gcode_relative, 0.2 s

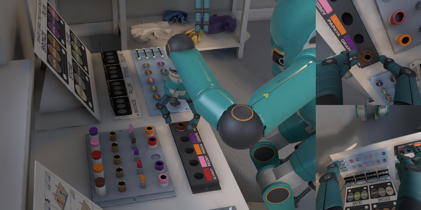R 385 -49 256, 0 0 -100, 0 100 0, 126, tips 0 -75 146, 12 74 147, -12 74 147. L 446 178 41, -3 3 -100, 94 -33 -4, 49, tips 0 34 145, 12 -32 146, -12 -32 147. Camera 517 1133 816, -1 -80 -60, -100 1 0

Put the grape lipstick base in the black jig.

T2 G91 G1 X10.6 Y27.5 Z9.5 A0.0 B0.0 C0.0 S48.6
